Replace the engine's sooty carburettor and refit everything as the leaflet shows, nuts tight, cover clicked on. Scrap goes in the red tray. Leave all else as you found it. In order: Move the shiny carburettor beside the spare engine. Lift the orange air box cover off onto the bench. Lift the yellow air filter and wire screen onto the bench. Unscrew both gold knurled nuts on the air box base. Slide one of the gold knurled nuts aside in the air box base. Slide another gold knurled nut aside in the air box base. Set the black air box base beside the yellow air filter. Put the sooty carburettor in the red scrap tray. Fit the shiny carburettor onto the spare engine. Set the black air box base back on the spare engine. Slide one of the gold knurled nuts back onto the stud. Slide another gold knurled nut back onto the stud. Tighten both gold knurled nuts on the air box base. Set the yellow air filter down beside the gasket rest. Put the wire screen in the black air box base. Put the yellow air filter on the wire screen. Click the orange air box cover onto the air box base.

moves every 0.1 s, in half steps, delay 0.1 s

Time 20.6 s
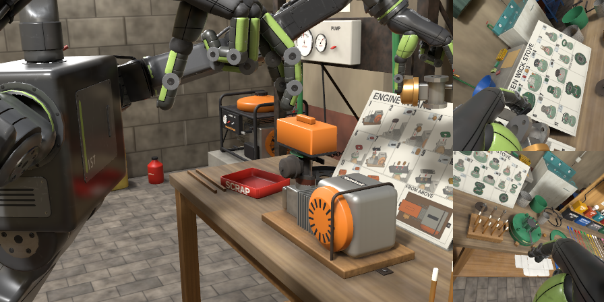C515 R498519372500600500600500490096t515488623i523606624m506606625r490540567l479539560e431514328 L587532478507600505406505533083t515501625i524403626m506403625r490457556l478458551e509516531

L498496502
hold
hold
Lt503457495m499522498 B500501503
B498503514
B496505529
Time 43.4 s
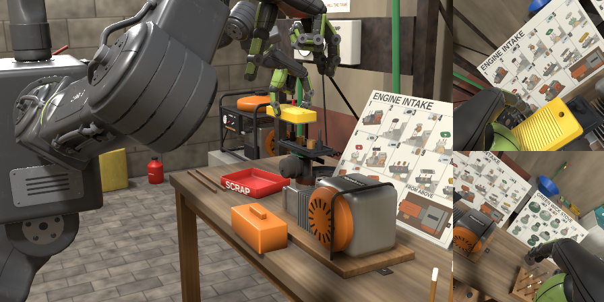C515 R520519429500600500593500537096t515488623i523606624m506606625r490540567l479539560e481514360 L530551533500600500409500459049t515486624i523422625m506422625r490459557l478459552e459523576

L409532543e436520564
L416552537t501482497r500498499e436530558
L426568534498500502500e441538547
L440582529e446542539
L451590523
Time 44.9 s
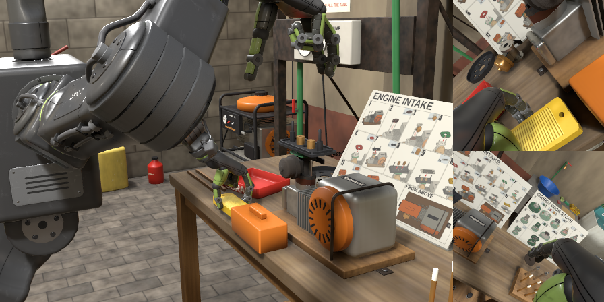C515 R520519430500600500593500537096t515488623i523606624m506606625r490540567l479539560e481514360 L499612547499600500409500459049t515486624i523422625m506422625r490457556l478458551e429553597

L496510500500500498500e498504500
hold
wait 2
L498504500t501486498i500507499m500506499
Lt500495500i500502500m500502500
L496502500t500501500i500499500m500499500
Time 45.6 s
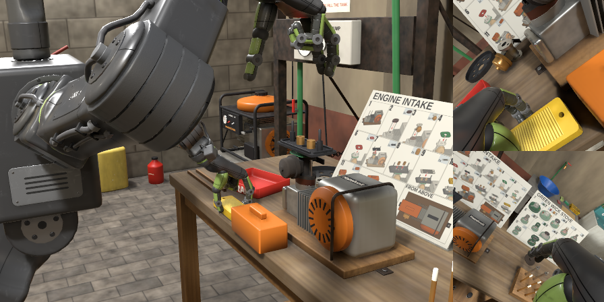C515 R520519430500600500593500537096t515488623i523606624m506606625r490540567l479539560e481514360 L499613547501600500409501459050t515487624i523422625m506422625r490457556l478458551e429554597

L496500500t500503500i500496500m500497500
L496484500t500505500i500495500m500495500
L498462500t500508500i500491500m500491500r500502504l500502504
L500440502t500505500i500494500m500493500r500501503l500501503
L500428502m500496500r500502507l501502506
L502414500r500500504l501500503
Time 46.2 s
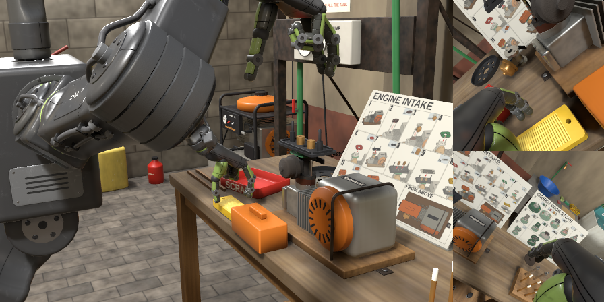C515 R520519430500600500593500537096t515488623i523606624m506606625r490540567l479539560e481514360 L499604547501600500409501459067t514494624i523413625m506412625r490458559l478460554e429551598

L506404496r500500504l500500503e516450501
L512400495r500500502l500500502e520446499
L516402493r500500502e524452493
L523404489e531454488
L531406486r500501501l500500501
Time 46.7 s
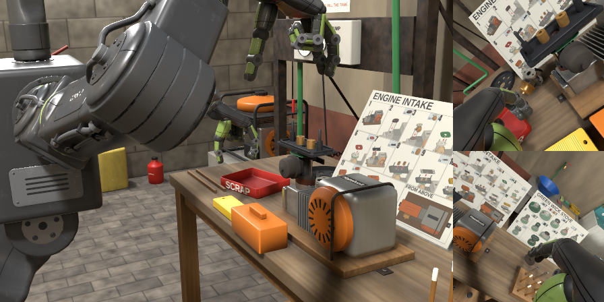C515 R520519430500600500593500537096t515488623i523606624m506606625r490540567l479539560e481514360 L502578546501600500409500459067t514494624i523412625m506412625r490459564l478460558e433539598

L539412482500498500500r500501501
L545418477
L556426473502500498500r500500501
L566436470l501501501
L574450464
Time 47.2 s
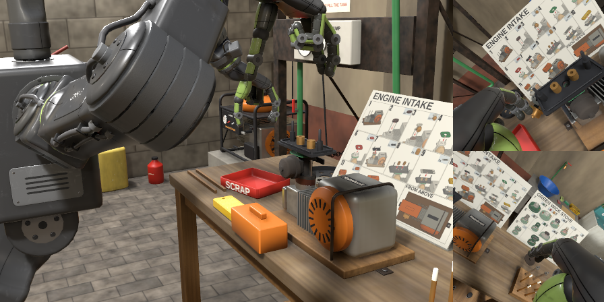C515 R520519430500600500593500537096t515488623i523606624m506606625r490540567l479539560e481514360 L516556540500600500409501459067t514494624i523412625m506412625r490460566l478460559e446528590

L578464462e558470439
L576480464
L570494468500498496500
L554506475
L535512484
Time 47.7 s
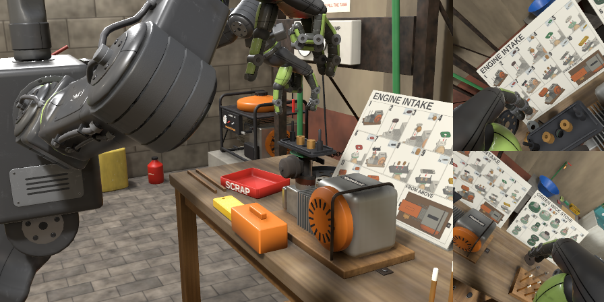C515 R520519429500600500593500537096t515488623i523606624m506606625r490540567l479539560e481514360 L537550530500600500409500459067t514494624i523412625m506412625r490460566l479461560e461521574

L516508495
hold
hold
hold
L496500506506500500500t501493500i500506500m500506500
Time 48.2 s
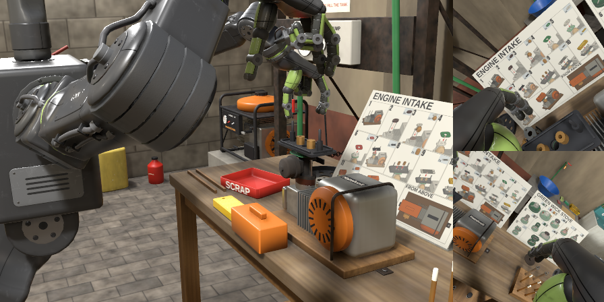C515 R520519430500600500593500537096t515488623i523606624m506606625r490540567l479539560e481514360 L540551528501600500409501458067t514494624i523412625m506412625r490460566l479461560e463522570

L493504512510500505500t501487500i500512500m500512500
L491506516512500507500t500488500i500512500m500512500
L489506519514500507500t500489500i500512500m500512500
L487508521518500507500t500491500i500511500m500511500
L487512521518500507500t500492500i500505500m500505500
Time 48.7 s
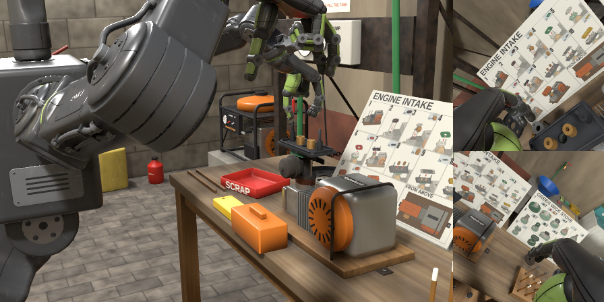C515 R520519430500600500593500537096t515488623i523606624m506606625r490540567l479539560e481514360 L538553532496599510409501459038t515480624i523428626m506427625r490460566l479461560e464521570

L489520519514500507500t500498500i500504500m500504500
L491526516512500507500t500497500
L493532510t500498499i500503499m500502499l500500499
L496532502t500498500i500501500m500501500l500499500
L498528502t500495499i500503499m500503499r500500499l500500499
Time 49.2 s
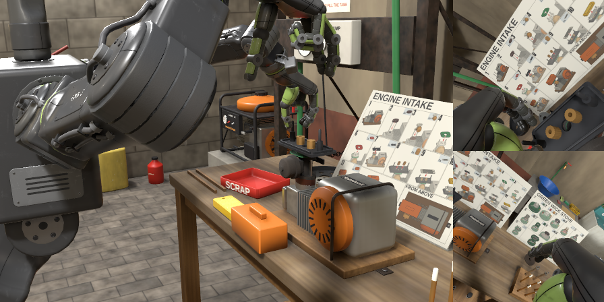C515 R520519430500600500593500537096t515488623i523606624m506606625r490540567l479539560e481514360 L537560536491597521409500459025t515473624i523434625m506433625r490460566l479461559e464523570

L498520502t501489498i500505499m500505499r500500497l500500498
L496516502t500501500i500499500m500499500r500501500l501500500e500500500
L496514500r500500501l500500501
Lm500497501
hold
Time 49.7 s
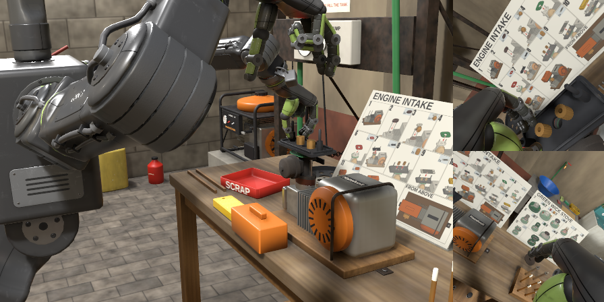C515 R520519430500600500593500537096t515488623i523606624m506606625r490540567l479539560e481514360 L537566536491597521409500458023t515472624i523434625m506434625r490460566l479461559e464525570

L498498502
L498498502
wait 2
L504498502t500496500i500504500m500504500
L512496499
L522496473i500504500m500504500
L527498443t500501500i500499500m501500500
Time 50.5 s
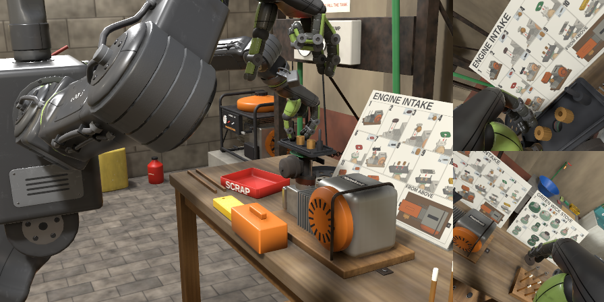C515 R520519430500600500593500537096t515488623i523606624m506606625r490540567l479539560e481514360 L538566536491597521409500459019t515471624i523436625m506436625r490460566l478461560e465525569

L532498424t502493498i500502499m500502499r500500499l501500499
L528498426t503485496i499506498m500506497r500500497l501500497
L503498452t503480494i499510497m499509496
L481496483t506477493r500500497l501500497
L466498528t502490497m500504499r500500497l501500497
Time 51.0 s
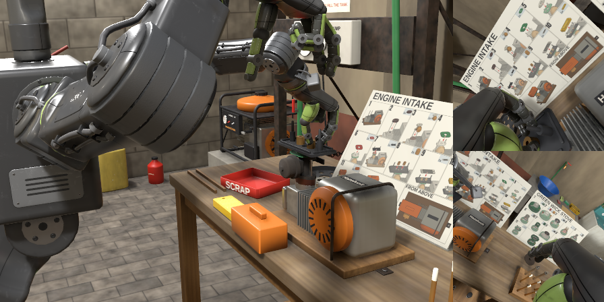C515 R520519429500600500593500537096t515488623i523606624m506606625r490540567l479539560e481514360 L545566519491597521409500459004t515462621i523443623m506443623r490460564l479461557e472525554

L458500562m500507498r500500497e472496560
L451504585t498504502i500501500m499506499r500500497l500500498
L455510588t498505502m499503499r500500497l500499498
L487506557t498514505i500496502m500494503r500500505l500500504
L514506535t498512504i499497501m501492504
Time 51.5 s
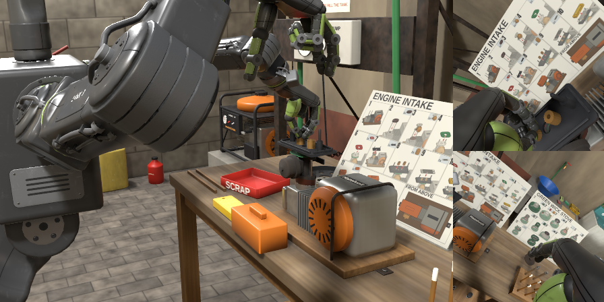C515 R519519430500600500593500537096t515488623i523606624m506606625r490540567l479539560e481514360 L537565531493598519408502460000t517456620i525441624m506446622r490460559l479461554e465525569

L525510491502498504500m501495503
L529504448t500505501m500499500l500500502
L533502422t505501501r500500501l500500502
L531504420t510497501i500501500e532496428
L505500446t503498500
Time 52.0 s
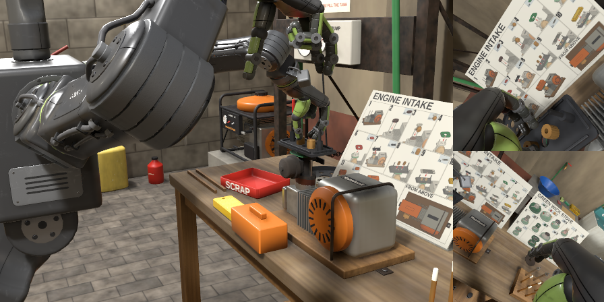C515 R520519430500600500593500537096t515488623i523606624m506606625r490540567l479539560e481514360 L543566527491597520409500459016t512470624i524438625m506439625r490460565l479461559e470526559

L479494479t505494499
L466496528
L462496566t500499500m500501500
L457500584
L461500580t499500500
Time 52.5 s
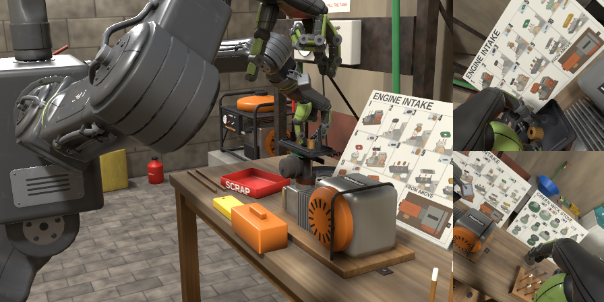C515 R520519429500600500593500537096t515488623i523606624m506606625r490540567l479539560e481514360 L541566525492597521409501459017t516468624i525434626m506437626r490460566l479461560e469525561

L487500553
L513500521e502496496
L527498478i499504499e522492463
L531496442i500501500e534492440
L532496424
